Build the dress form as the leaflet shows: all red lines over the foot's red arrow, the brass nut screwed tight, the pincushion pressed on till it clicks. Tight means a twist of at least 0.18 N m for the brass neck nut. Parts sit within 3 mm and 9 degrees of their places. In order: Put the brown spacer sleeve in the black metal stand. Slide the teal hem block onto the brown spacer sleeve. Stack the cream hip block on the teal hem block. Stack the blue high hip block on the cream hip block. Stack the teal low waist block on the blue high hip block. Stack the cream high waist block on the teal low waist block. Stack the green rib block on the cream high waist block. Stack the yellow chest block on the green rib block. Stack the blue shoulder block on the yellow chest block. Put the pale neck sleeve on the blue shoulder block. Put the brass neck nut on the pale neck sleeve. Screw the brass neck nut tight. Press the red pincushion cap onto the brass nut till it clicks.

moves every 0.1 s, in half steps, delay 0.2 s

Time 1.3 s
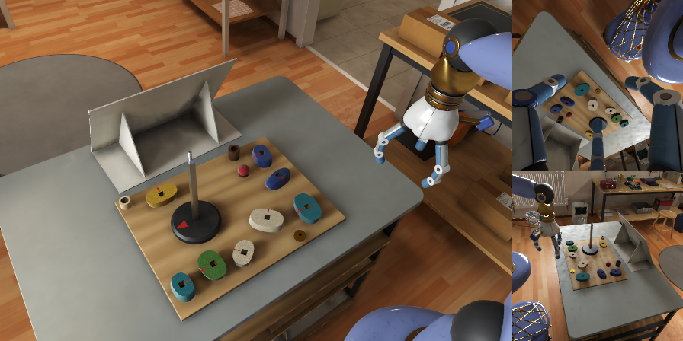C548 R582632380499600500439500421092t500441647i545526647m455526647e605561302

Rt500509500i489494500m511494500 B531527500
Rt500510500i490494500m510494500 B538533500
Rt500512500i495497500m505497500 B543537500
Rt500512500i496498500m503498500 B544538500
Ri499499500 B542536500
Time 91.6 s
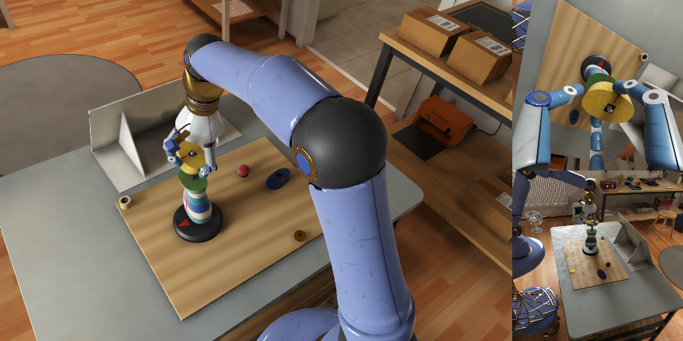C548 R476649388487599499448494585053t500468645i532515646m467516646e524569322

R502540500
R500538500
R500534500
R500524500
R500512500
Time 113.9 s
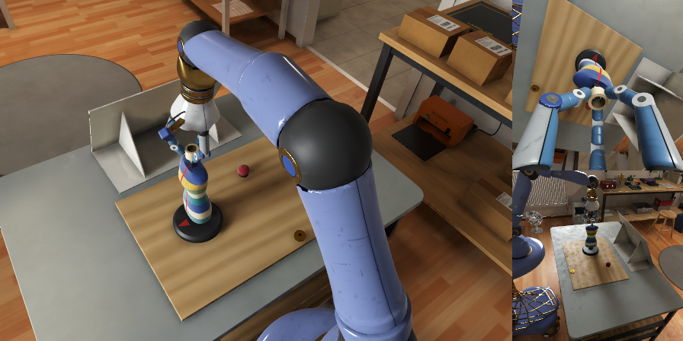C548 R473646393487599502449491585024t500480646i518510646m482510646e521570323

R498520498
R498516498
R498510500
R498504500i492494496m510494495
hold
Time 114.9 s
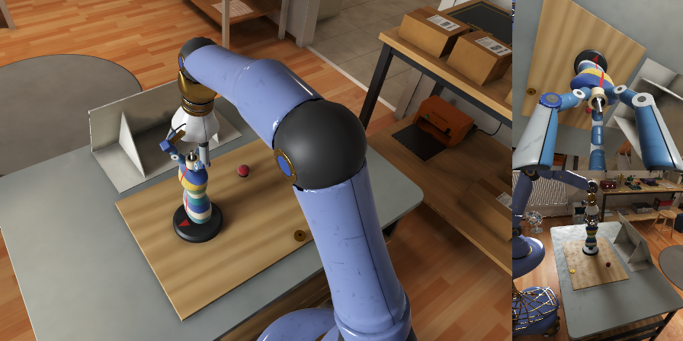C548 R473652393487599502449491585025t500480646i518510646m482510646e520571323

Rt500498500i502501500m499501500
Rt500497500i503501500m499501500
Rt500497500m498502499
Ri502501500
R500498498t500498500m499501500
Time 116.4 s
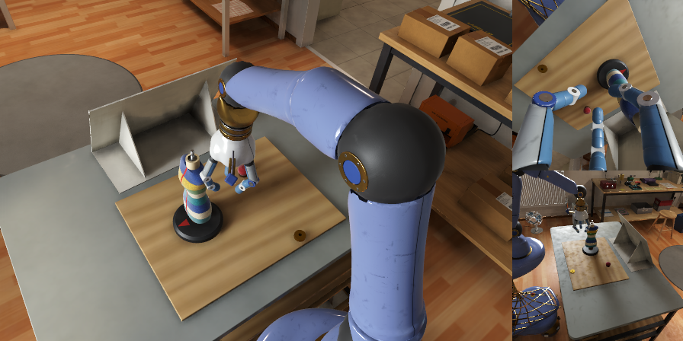C548 R493656382491600502414491551038t500473646i524513646m477514646e535564315

R588584510501462494500e488510531
R588584510501462494500
R586584505501460496500
R586584503501458496500
R585582501503458494500
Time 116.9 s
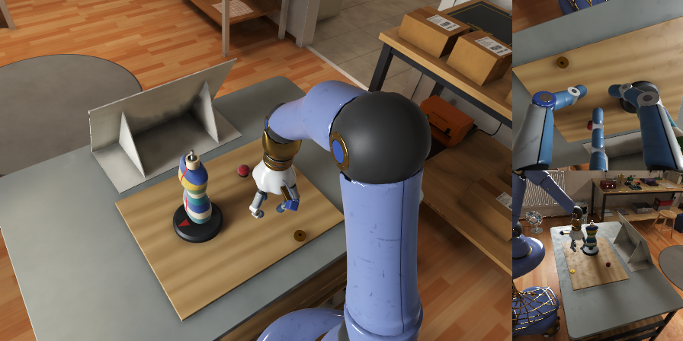C548 R516678384495600501402495518038t500473646i524513646m477514646e534566321

R578578502503462494500
R562562502501470496500
R544542502500480498500
R522520501500490498500
hold
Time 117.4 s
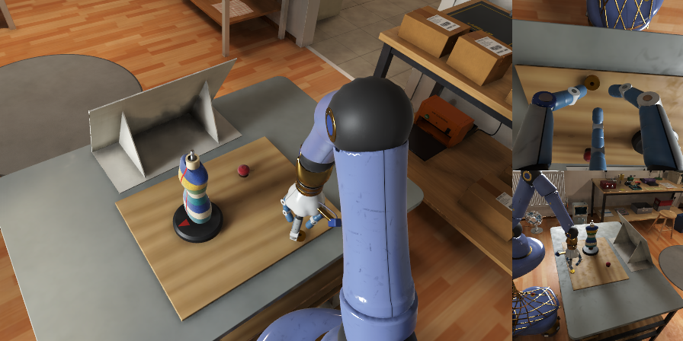C548 R537699385498600500402498482038t500473646i524513646m477514646e536571336

hold
hold
hold
R500514500
R500528502
R500536502
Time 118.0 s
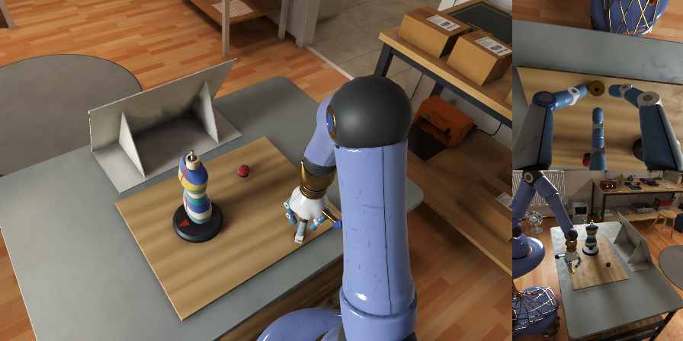C548 R539701385499600500402499479038t500473646i524513646m477514646e536572338

R500532500502500500500t500502500i498499500m501499500
R500522498t500508500i493496500m506496500
R500510500t500512500i490495500m509494500
R500504500t500511500i490495500m510494500
Rt500501499i498499499m502499499
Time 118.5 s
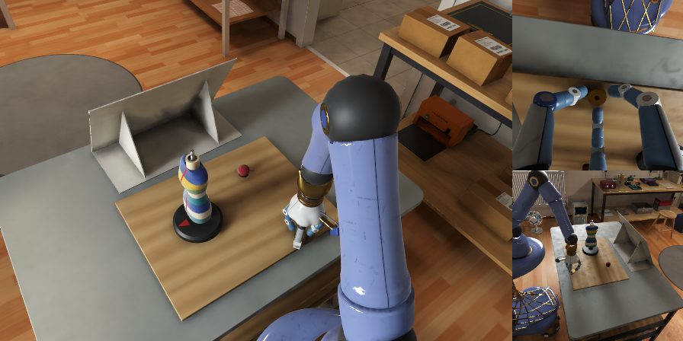C548 R539708385499600501402499479034t500475646i522512646m478513646e536576344

Rt500503497i495497496m505497496
Rt500506495i491494493m510494493
Ri491495495m509495495
Ri492496496
hold
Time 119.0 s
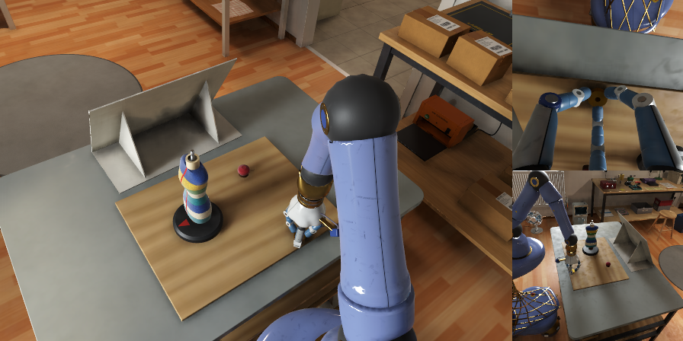C548 R539709385499600501402499479025t500480646i518510646m482511646e536576344

hold
R500486500
R496470499500498500500
R488450500500494500500
R478432501500486500500
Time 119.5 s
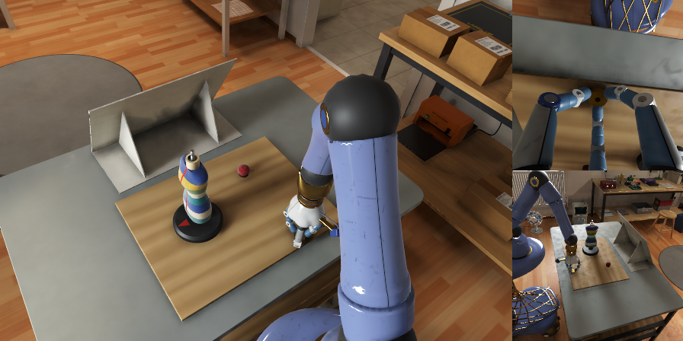C548 R539709385499600501402499479024t500480645i517510645m482510645e536576343

R457418504500474500500
R439412506500462500500
R424412508500454500500
R418414507498450500500
R416414509498448500500
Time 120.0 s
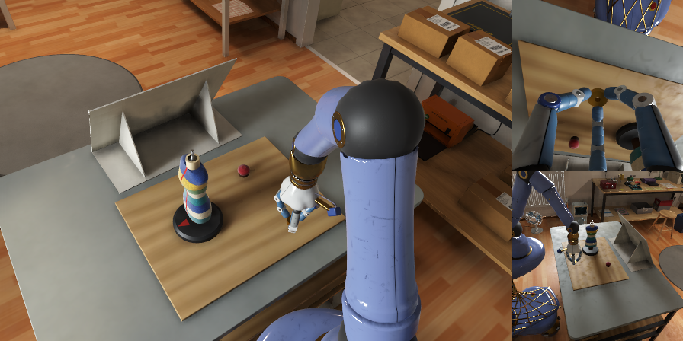C548 R531690386499600502407500462024t500480645i517510645m482510645e537568330

R414412509498448500500
R416410509500448500500
R418410509500450500500
R420410508498452500500
R418410507498450500500m508494496
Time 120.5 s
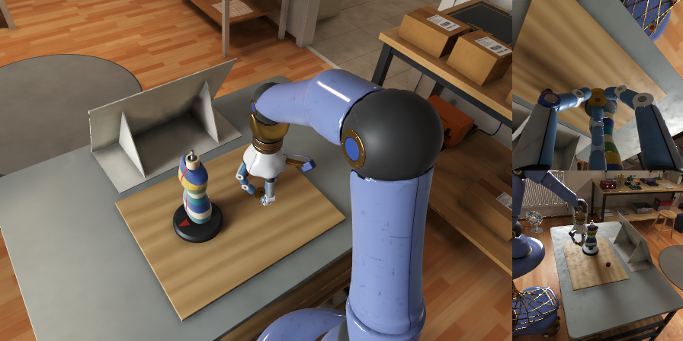C548 R512669387500600501430500429024t500480645i517510645m482511645e537565321

R416412509498448502500
R414420511500448502500e466514516
R411438517500448502500
R411458519500450500500
R429484521498460500500
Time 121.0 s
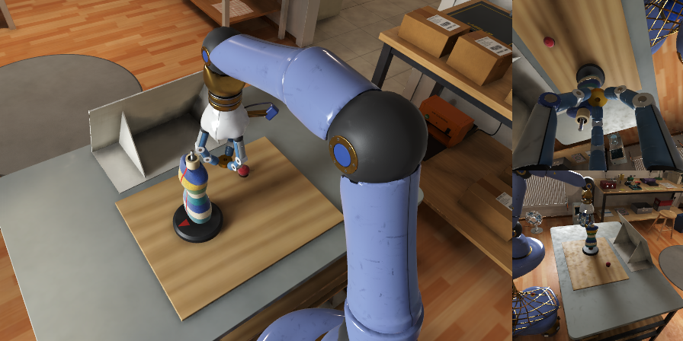C548 R491646389500600501468501405024t500480645i517510645m482510645e532567322

R451500518498474502500
R476506511500486502500
hold
hold
R498500500
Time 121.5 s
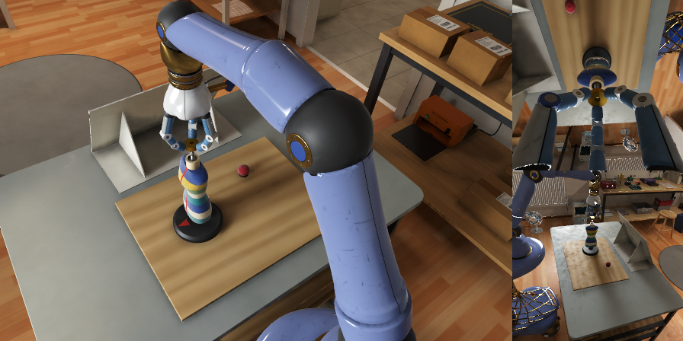C548 R474639393500600500502500400024t500480645i517510645m482510645e523572330

hold
hold
Ri493495497
hold
hold
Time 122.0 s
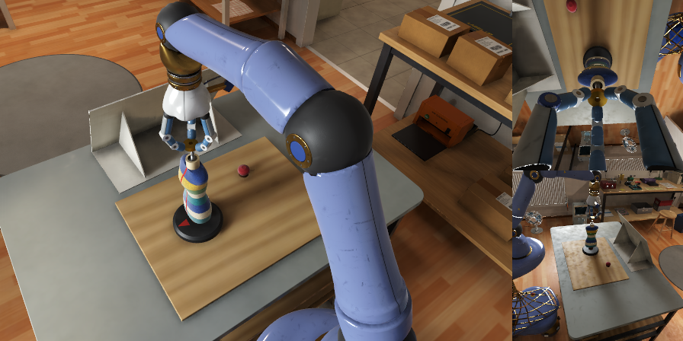C548 R473639393499600500502500400024t500480645i517510645m482510645e523572329

R502504500
R502508500
R500510500
R500512500
R500512500
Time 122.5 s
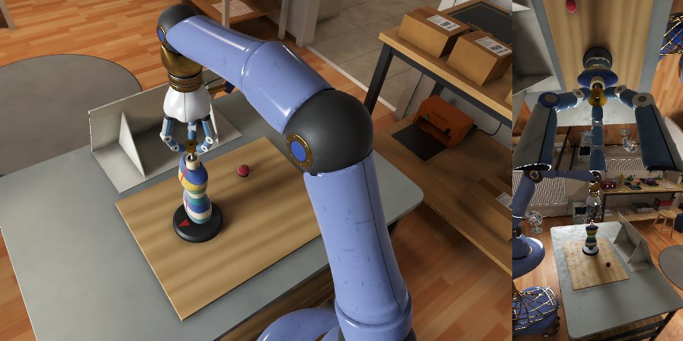C548 R473640393499600500502500400024t500480645i518509645m482510645e524572330

R502512500
R500510500
R500510500
R500510500
R500512500
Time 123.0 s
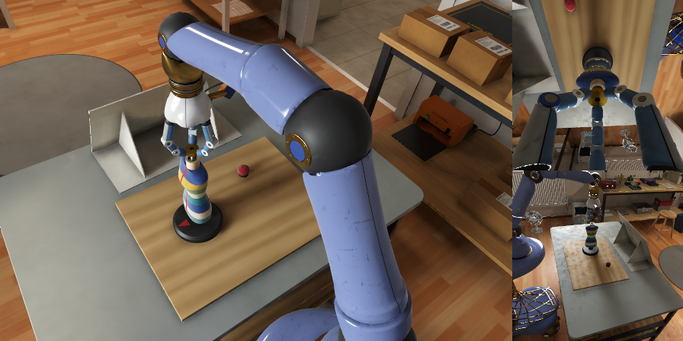C548 R473643393499600500502500400024t500480645i518509645m482510645e523573330

R500512500
R500512500
hold
R500502500
R500500500
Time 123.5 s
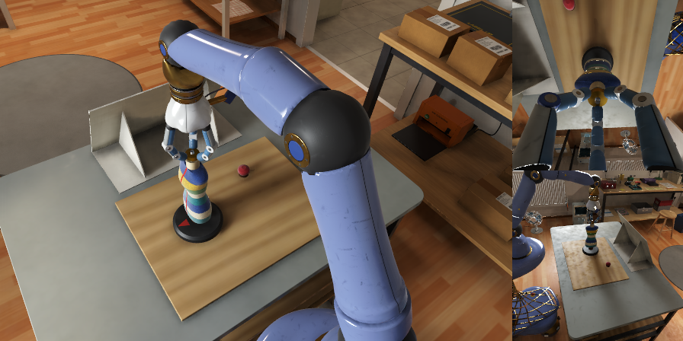C548 R474646393499600500502500400024t500480645i518509646m482510645e523573330

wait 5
R498500500500546500500
R496502499500592502500
R496502499500614502500
R498500500500614500500i491497497m506494497
R498500500498616500500
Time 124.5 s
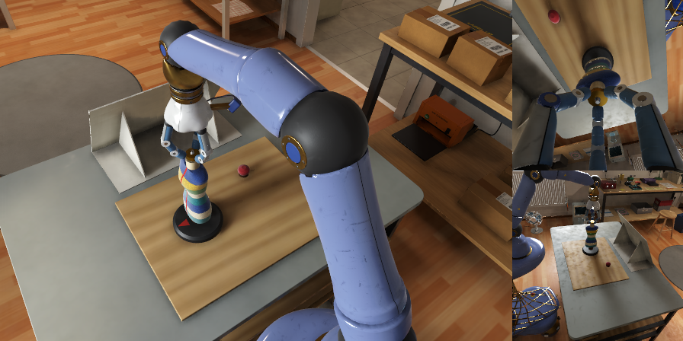C548 R473646393499600500462500408024t500480646i519508646m483510645e522573329

R498502500500616500500
R498502500500616500500
R498502500500614500500
R498502500500614500500
R498502500500614500500
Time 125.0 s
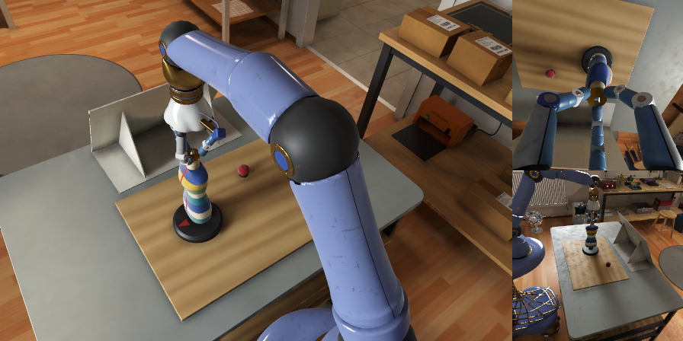C548 R473646393499600500401499485024t500479646i518508646m482509645e519573327

R498502500498614500500
R500500500498614500500e479506487
R500500500500616500500
R498502498500616500500
R500502498500614500500
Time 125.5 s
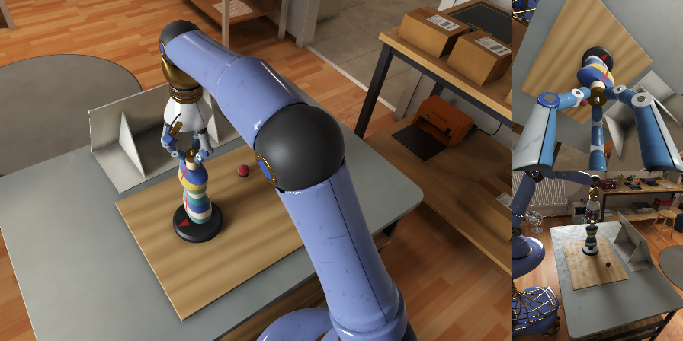C548 R473647393499600500428500570024t500479646i517509646m482509645e515574325

R498502500500614500500
R498500500500614500500
R500500500500616500500
R500502498500614500500t500506498m509494496
R498502498500614500500
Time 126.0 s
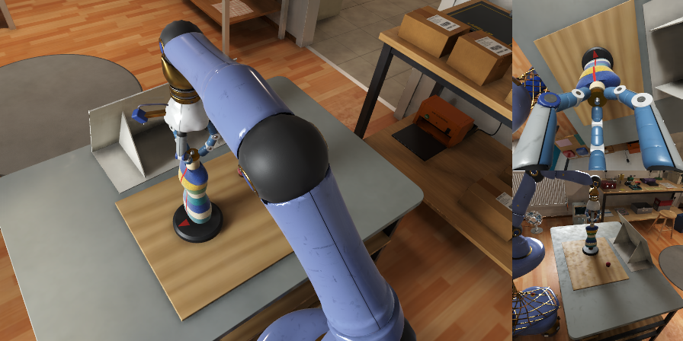C548 R473647393499600500533501594024t500480645i517510646m481510646e511576322

R498502498500616500500e474514486
R498502500500614500500
R498500500500614500500
R500502500500614500500
R498502498500616500500
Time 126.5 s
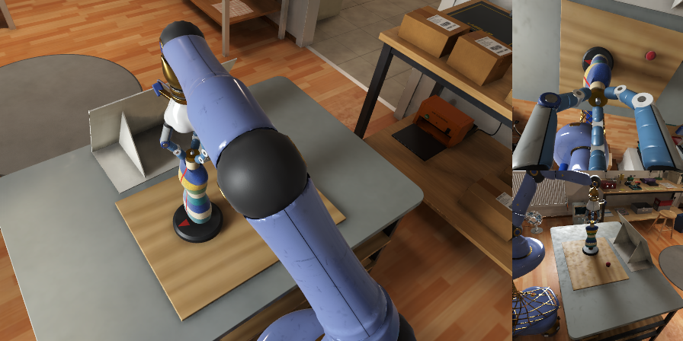C548 R473647393499600500598501520024t500481645i518510646m482511646e505578319

R498502498500614500500t500504499i493497497m506494497
R498502500498614500500t500501499i497499499m502498499e467522490
R498502500498606500500t500499500i500501500m499500500
R498502500500568500500i500501500m498501500
R500502498500528500500t500498500i500501500m497501500
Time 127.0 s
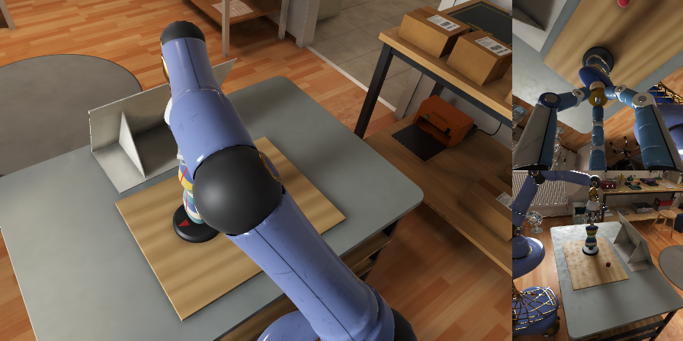C548 R473647393498600500568501427025t500480646i519510646m483511646e499582316

Rt500497500i500501499
R500500500t500496500i502502499m497502500
Ri502503499
R500500500500492500500
R502500500500452500500t500499500
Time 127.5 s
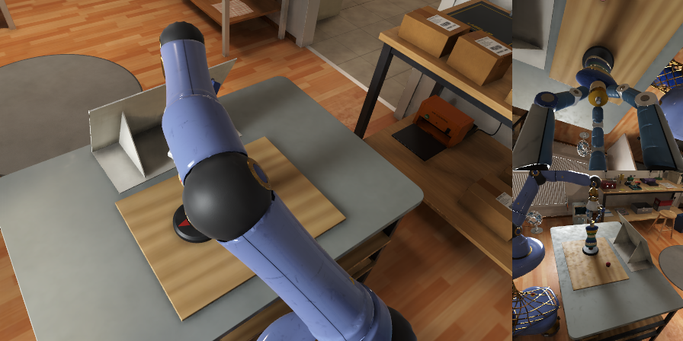C548 R473647393498600500551500414033t500476646i522512646m479513646e496584315

R502498500500408500500t500498501i501501501m498500501
R500498500500384500500
R500498500500378500500i501500501m498501501
R500500500500378500500t500499500
R500500500500378500500e523488509
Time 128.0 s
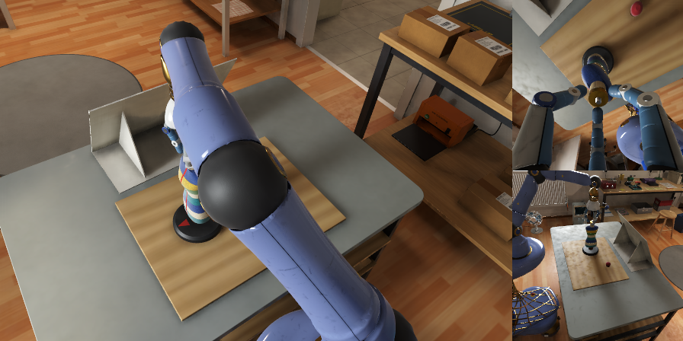C548 R473647393499600499588501453038t500473647i524514646m477513646e500581317

R500500500500378502500
R500498500500380502500
R502498500500380500500
R500500500502380500500
R500500500500378500500
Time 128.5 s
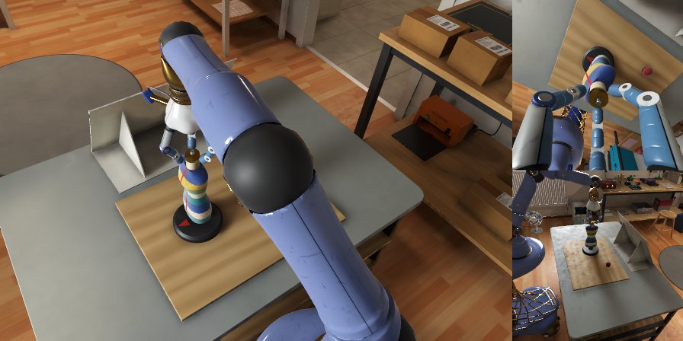C548 R473647393499600499576501565039t500472647i524514647m476514647e507577320

R500498500500380500500
R500500500500380500500e515494510
R500500500500380500500
R500500500500378500500
R500498500500378500500
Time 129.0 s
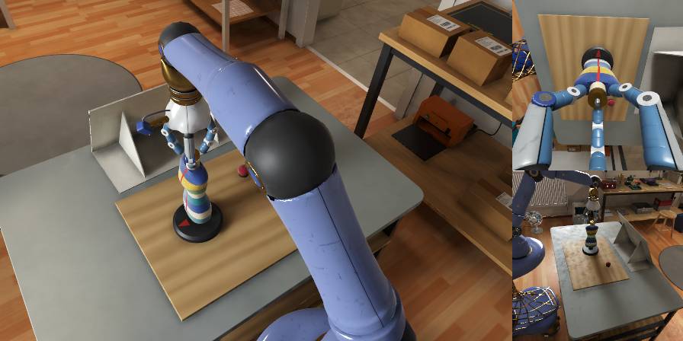C548 R473647393499600500488500599039t500472647i524514647m476514647e513575323

R500500500498380500500
R500500500500380500500
R500500500500378500500
R500498500500378500500
R500500500500380500500e509500507
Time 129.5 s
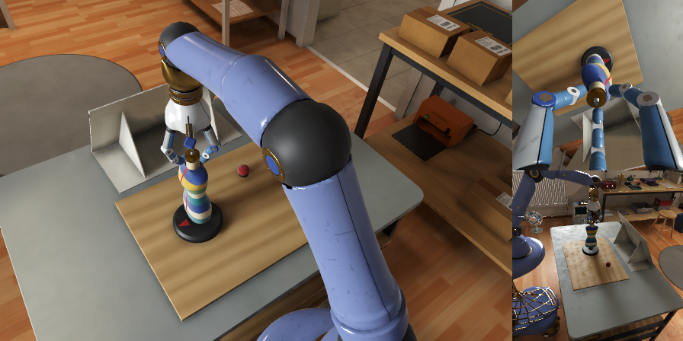C548 R473647393499600500403499525039t500472647i524514647m476514647e517574326

R500500500500380500500
R500500500500378500500
R500498500500378500500
R500498500500378500500
R500498500500380500500t500503500i497499500m502498500
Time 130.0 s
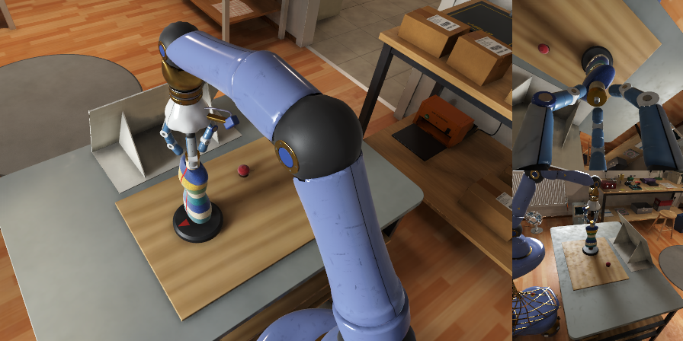C548 R473647393499600500433499426039t500472647i524514647m476514647e520573328

R500500500500380500500t500508500i492496500m507496500
R502500500500386500500t500512500i489494500m510494500
R500500500500428502500t500507500i495497500m506497500
R500500500500472502500t500501498i496497497m503498498
Rt500504496i493494494m506496495
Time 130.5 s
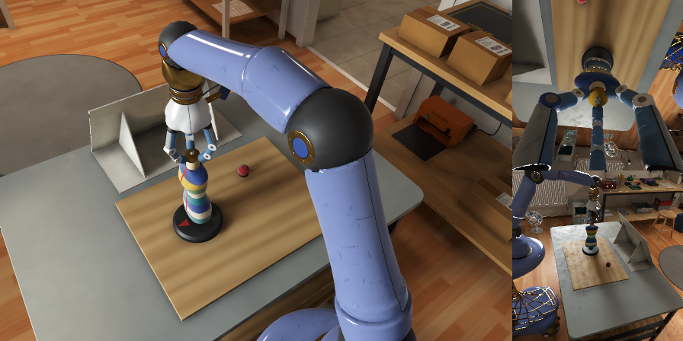C548 R473647393500600500523500403027t500479647i519512647m481511647e524573331

Rt500504497i494495495m505497496
R498498500500508500500t500504498i495495497
R498498500500548500500
R498498500500592500500
R500498500500616500500t500504498i493496497e482498485
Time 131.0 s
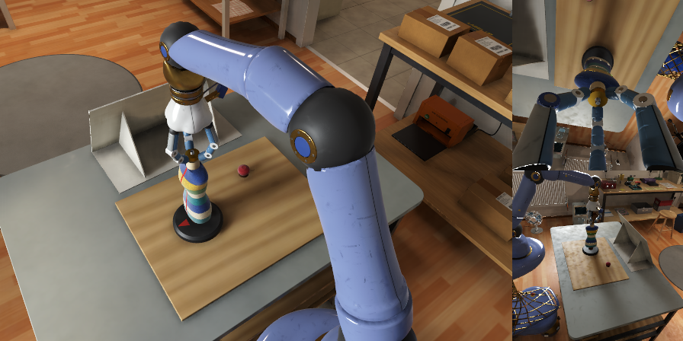C548 R473647393499600500529500404025t500479646i518511646m483510645e525573332

R500498500500622500500t500506498i491496496m505496498
R500498500500622498500t500507497i490496495m505496497
R500498500500620498500
R500498498500620500500i490496496
R500498498500622500500
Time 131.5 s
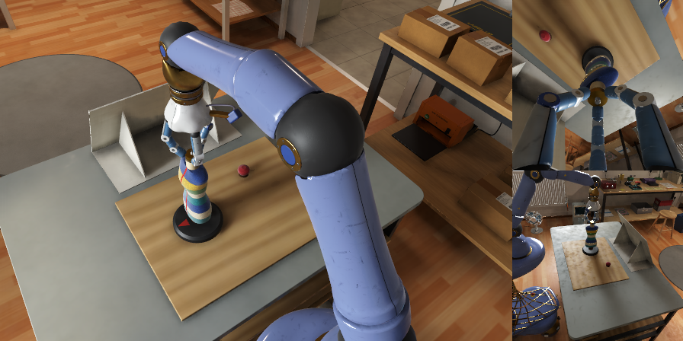C548 R473647393499600500433500426025t500479646i519510646m483510645e521573329

R500498498500622500500i491496496
R498498500500622500500
R498498498500620500500
R498498498500620502500
R498498498500622502500
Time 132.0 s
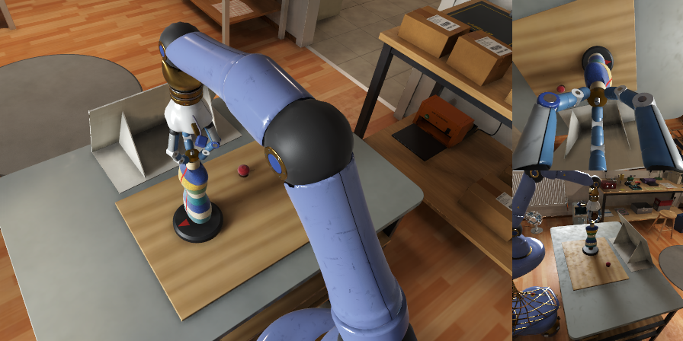C548 R473647393499600500403499525025t500479646i518510646m483509645e518573326

R500498500498622500500
R498498500498622500500e478508487
R498498498500620500500i494495497m508496497
R498498498500620500500
R500498500500620500500
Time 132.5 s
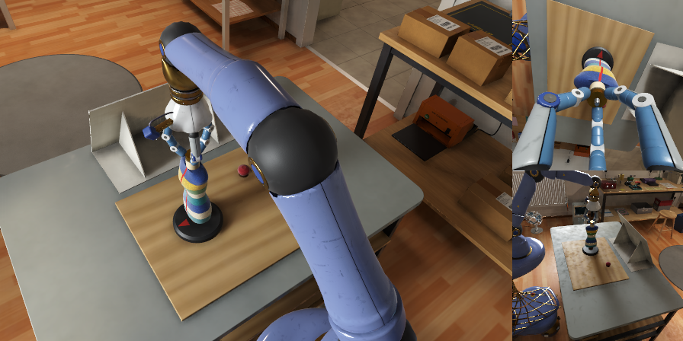C548 R473647393499600500477500597025t500479645i517510645m482510645e513575324

R500498500500622500500m508493497
R498498498500622500500
R498498500500622500500
R498500500500620500500i492496496e472514484
R498500500500622500500
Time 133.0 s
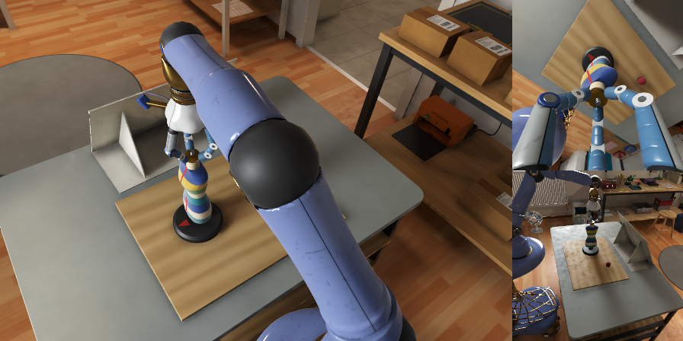C548 R473647393499600500568501574025t500480645i518510646m482511646e508576321

R498498498500622500500
R500498498500620500500t500505498m507493496
R500500500500620500500t500504499i494496497m505494497
R498500500500622500500t500501499i497499499m502498499
R498498500500614500500t500499500i500501500m499500500
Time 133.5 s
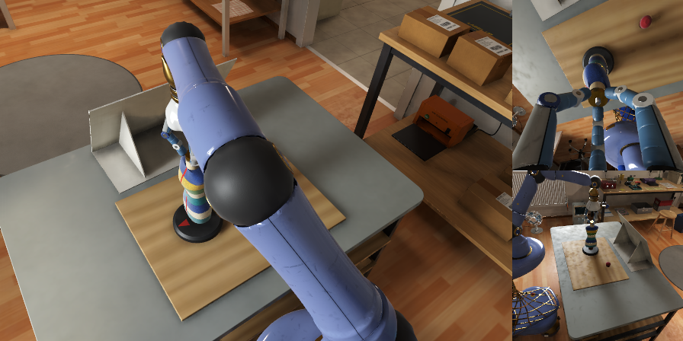C548 R473647393498600500593501464025t500480645i518510646m483511646e502580317

R498500500500572500500i500501500m498501500
R500500500498528500500t500498500i500501499m497501500
Rt500497500i500501499m497501500
R500500500500500498500t500496500i501502499m497502500
Rt500498500i502502500
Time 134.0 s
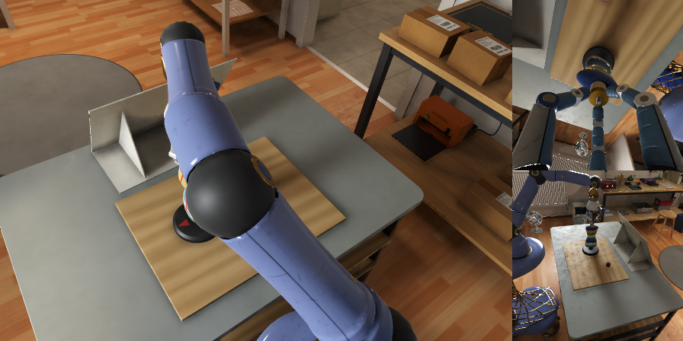C548 R473647393498600499552500415029t500478645i521511646m481512646e497583316

hold
R502500500500492500500m498501500
R502500500500452500500t500498500i501501500e508496501
R500500500500408500500t500497501
R500500500500384500500i501500501m499500501
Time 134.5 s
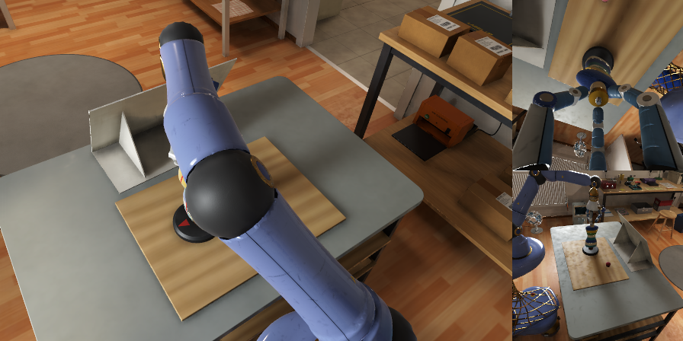C548 R473648393499600500554500416035t500475645i522513646m478514646e497583316

R500498500500378500500i501500501
R502498500500378500500
R502498500500378500500
R500500500500378502500
R500500500500380502500e521488509
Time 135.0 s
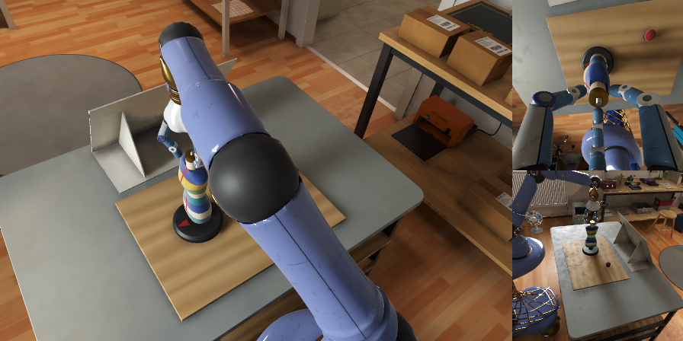C548 R473647393499600500600501507039t500473646i524514647m476514647e503579318

R500500500500380500500
R500498500500380500500
R500498500500380500500
R500500500500378500500
R500500500500378500500
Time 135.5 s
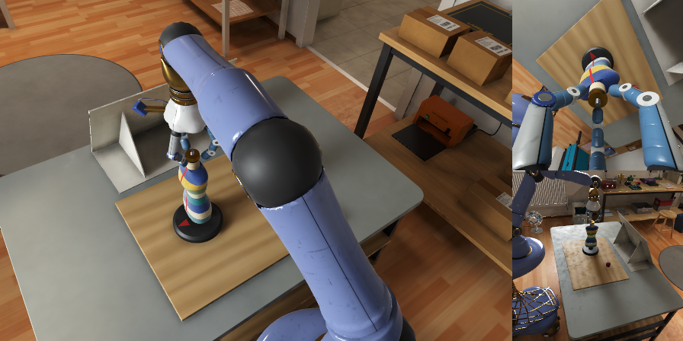C548 R473647393499600500540501592039t500473646i524514647m476514647e509576321

R500500500500380500500
R500498500500380500500
R500498498500378500500
R500500500500380500500e511498508
R500500500500380500500
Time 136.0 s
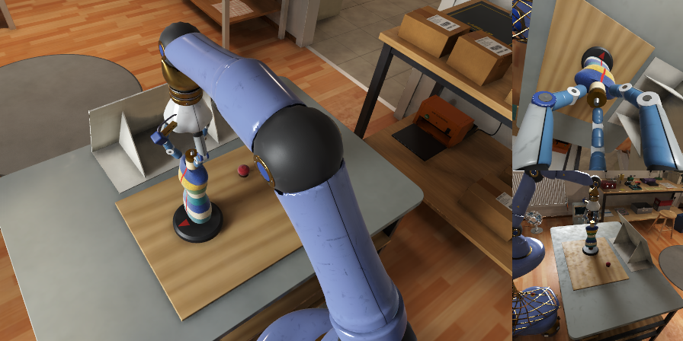C548 R473647393499600500437499578039t500473646i524514647m476514647e515574324

R500500500500378500500
R500498500500378500500
R502500500500378500500
R500500500500378500500
R500500500500380500500
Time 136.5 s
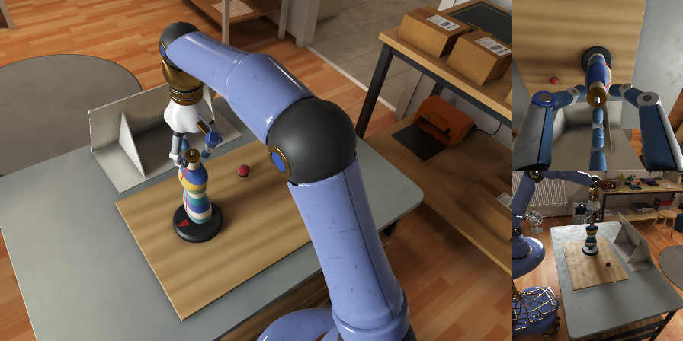C548 R473647393499600500402499481039t500473646i524514647m476514647e519573327

R500498500500380500500
R500500500500378500500
R500500500500378500500t500502501i497498500m503498500
R500500500500380500500t500508501i492495500m508495500e507498505
R500498500500388500500t500512500i489494500m511493500
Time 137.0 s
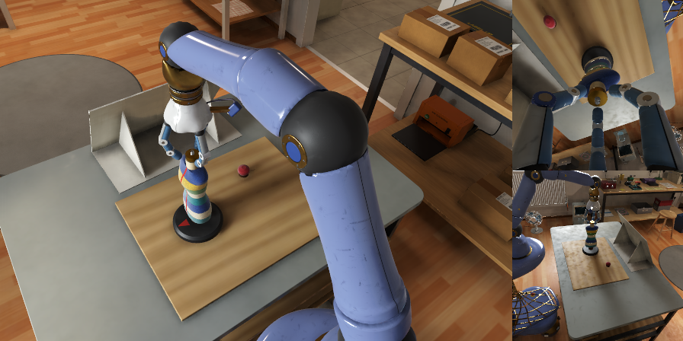C548 R473647393499600500472500404039t500473646i524514647m476514647e522573330

R500500500500428500500t500503499i497499499m503498499
R500500500500472502500t500504498i494496497m505497497
Rt500506496i491492494m509496494
R500498500502500500500t500505497i493493496m507497496
Rm506498497
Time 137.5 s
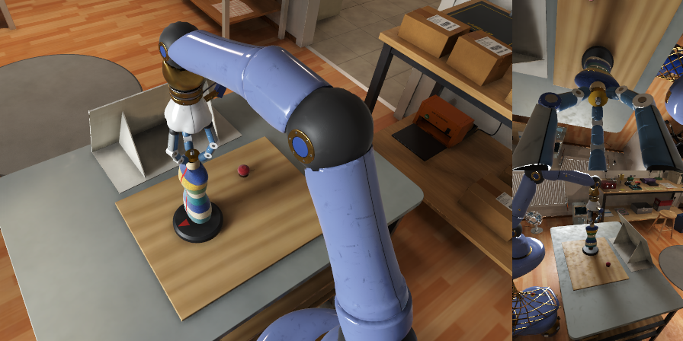C548 R473647393499600500536500407026t500479647i518512647m483509646e524573332

R500498500500500500500
R500498500500508500500
R500498500500548500500
R500498500500592500500
R500498500500616500500t500506498i492494496m506496497
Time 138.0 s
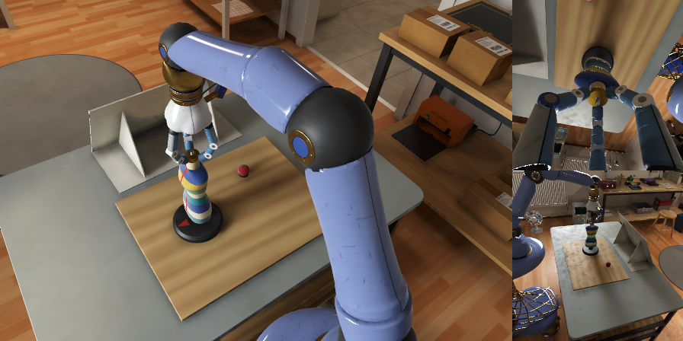C548 R473647393499600500530501405025t500479646i518511647m483510646e524573331

R500498500500622500500t500507498i490495495m506495497
R500498500500622500500t500508497i489494494m507494496
R500498500500622500500
R500498500500620500500
R500498498500622500500i490495495
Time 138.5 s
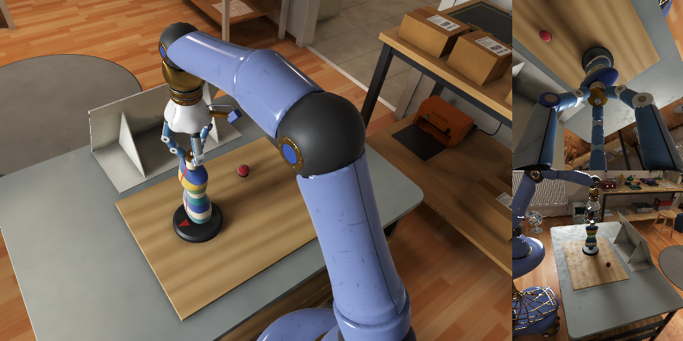C548 R473647393499600500433500425024t500479646i518510646m484510646e521573329

R500498498500620500500
R500498498500622500500e481504487
R500498498500622502500
R498498498500622502500
R498498498498620500500
